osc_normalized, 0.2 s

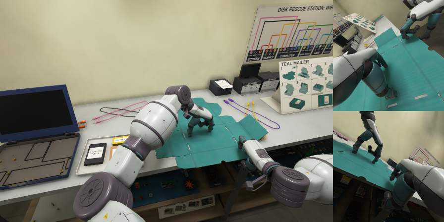R 640 -86 2, 52 -10 -85, 83 -16 53, 27, tips 24 25 134, 25 91 135, 9 54 93. L 802 45 22, 0 0 -100, -9 100 0, 58, tips 22 -4 153, 21 -111 155, 8 -54 93. Base. Camera 249 325 586, 80 -16 -58, -21 -98 -2

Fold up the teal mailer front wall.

[0.088, -0.004, -0.038, 0.002, -0.007, 0.001, 0.54, 0.000, 0.000, 0.000, 0.000, 0.000, 0.000, 0.000, 0.000, 0.000, 0.000, 0.000, 0.000, 0.000, 0.000, 0.000, 0.02, -0.007, 0.001, 0.000, 0.000, 0.000, 0.000, 0.000, 0.000, 0.000, 0.000, 0.000, 0.000]
